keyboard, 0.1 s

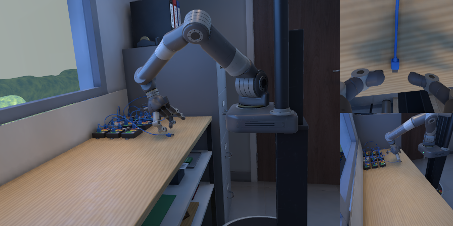R -37 341 1340, 33 94 -11, 47 -6 88, 38, tips 0 -32 158, 30 122 159, 0 30 160, -30 124 157. Base. Camera 378, -2 19 98, 100 9 0

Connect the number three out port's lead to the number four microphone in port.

> x1
